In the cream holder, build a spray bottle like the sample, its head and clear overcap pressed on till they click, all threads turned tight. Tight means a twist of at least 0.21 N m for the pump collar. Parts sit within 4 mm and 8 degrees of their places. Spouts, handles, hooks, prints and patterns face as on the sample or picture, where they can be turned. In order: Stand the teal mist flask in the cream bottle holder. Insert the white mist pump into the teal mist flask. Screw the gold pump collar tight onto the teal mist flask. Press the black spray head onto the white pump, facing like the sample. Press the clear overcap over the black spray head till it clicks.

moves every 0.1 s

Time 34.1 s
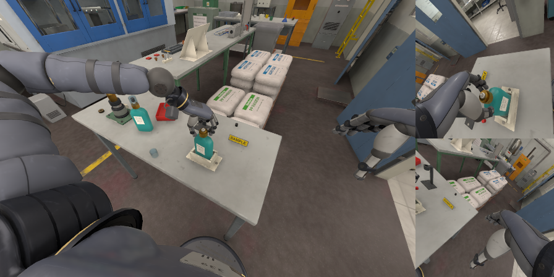C549 R577561290493600507526495597096t515488623i521606624m504606625r487607622l472604602e633553223 L496592336500600500404500472043t515483624i523424625m507424625r490460566l479461559e397528312

L501500499500466500500e498505501
L500500500500464500500e503510507
L500500501500461500500
L501499501500458500500
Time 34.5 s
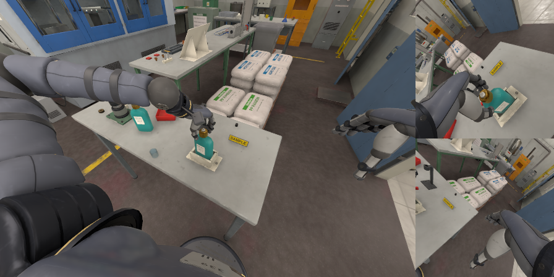C549 R577561290493600507526495597096t515488623i521606624m504606625r487607622l472604602e633553223 L496592336500600500433499426043t515483624i523424625m507424625r490460566l479461559e399530314

L502499500500454500500
L502500500500449500500
L501500501500446500500
L501500501500445500500e561478519
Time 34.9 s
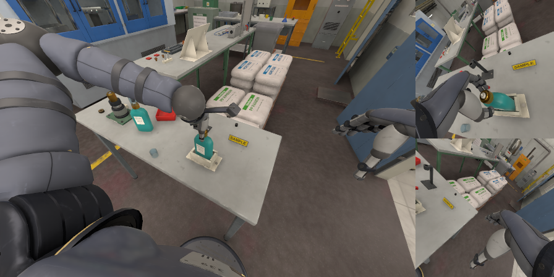C549 R577561290493600507526495597096t515488623i521606624m504606625r487607622l472604602e633553223 L496592336500600500492500400043t515483624i523424625m507424625r490460566l479461559e417522323

L501501500500445500500
L500501500500444501500t500498500i500502500m500502500e555489511
L500500500499444501500t500495500i500505500m500505500
L500500500499445501500t500494500i500506500m500506500e541492502
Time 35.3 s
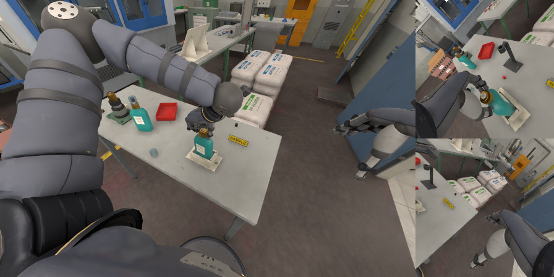C549 R577561290493600507526495597096t515488623i521606624m504606625r487607622l472604602e633553223 L496592336501600501567500426039t515481624i523426625m507426625r490460566l479461559e439517328

L500501500499461500500t500495500e528489498
L500500500500483500500t501487497i500506498m500506498r500500499l500500499
Lt500497500i500505500m500504500r500500501l501500500
L499501499t500501500i500499500m499500500
